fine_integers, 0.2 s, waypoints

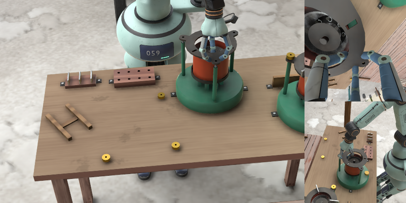R 416 183 233, 20 1 -98, 98 -1 20, 34, tips 0 -27 145, 21 12 145, -20 12 145. Base. Camera 1838 -93 1289, -75 2 -66, 8 100 -5
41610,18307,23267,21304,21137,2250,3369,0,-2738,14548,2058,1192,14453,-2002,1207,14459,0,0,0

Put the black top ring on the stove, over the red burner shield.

41499,18248,22868,21370,21204,2119,1861,0,452,12701,-1261,-711,12189,1340,-703,12207,-3,-5,0
